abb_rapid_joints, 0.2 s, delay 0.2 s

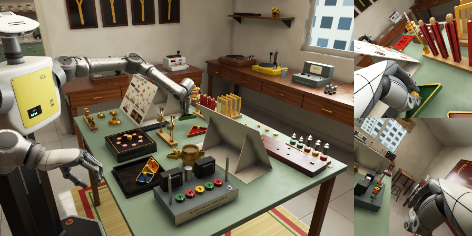R joints 24 97 -41 130 26 -20 66, 575 -346 311, 38 18 -91, 82 38 42, 27, tips 15 29 134, 25 72 136, 6 72 135, -11 73 131. L joints 62 70 -90 68 73 -80 131, 605 679 105, 3 -6 -100, 39 -92 7, 7, tips 17 -39 135, 25 -63 136, 7 -63 135, -11 -57 131. Torso joints 795. Base. Camera 993 -872 784, -26 88 -41, 96 27 -2
T_ROB_R: MoveAbsJ [24.0,97.2,-41.2,130.4,26.1,-19.7,65.9], vmax, fine, tool0;
T_ROB_R: g_MoveTo 26.9;
T_ROB_R: Set_thumb [14.9,28.7,134.4];
T_ROB_R: Set_index [25.2,71.7,135.7];
T_ROB_R: Set_middle [6.3,72.0,135.2];
T_ROB_R: Set_ring [-11.2,72.7,131.5];
T_ROB_L: MoveAbsJ [62.3,70.0,-89.8,67.7,73.1,-79.7,130.9], vmax, fine, tool0;
T_ROB_L: g_MoveTo 7.4;
T_ROB_L: Set_thumb [16.7,-39.4,134.7];
T_ROB_L: Set_index [24.9,-63.2,135.8];
T_ROB_L: Set_middle [6.8,-62.7,135.5];
T_ROB_L: Set_ring [-11.0,-56.6,131.4];
Set_torso [794.7];
Set_base [0.0,0.0,0.0];

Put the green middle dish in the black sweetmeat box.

T_ROB_R: MoveAbsJ [24.1,97.2,-41.2,130.4,26.1,-19.8,65.8], vmax, fine, tool0;
T_ROB_R: g_MoveTo 27.0;
T_ROB_R: Set_thumb [15.4,28.6,134.4];
T_ROB_L: MoveAbsJ [68.4,79.7,-88.1,87.8,69.3,-84.4,127.9], vmax, fine, tool0;
T_ROB_L: g_MoveTo 0.0;
T_ROB_L: Set_thumb [16.7,-45.4,132.6];
T_ROB_L: Set_index [24.0,-58.9,134.5];
T_ROB_L: Set_middle [6.8,-59.7,134.4];
T_ROB_L: Set_ring [-11.0,-57.3,131.4];
Set_base [0.1,0.2,0.0];
